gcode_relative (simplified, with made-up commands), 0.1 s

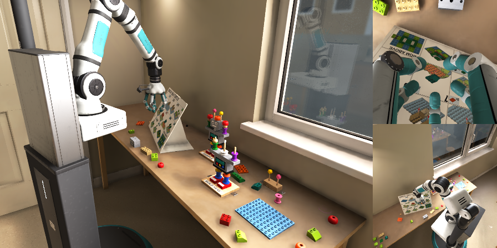R 488 65 208, -1 -2 -100, 91 41 -2, 52, tips 0 -34 146, 32 -10 146, 20 28 146, -20 27 146, -32 -11 146. Base. Camera -418 -935 619, 71 61 -35, 65 -76 1

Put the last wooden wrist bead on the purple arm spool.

G91 G1 X13.9 Y24.9 Z-3.7 A-0.1 B0.1 C1.1 S51.7
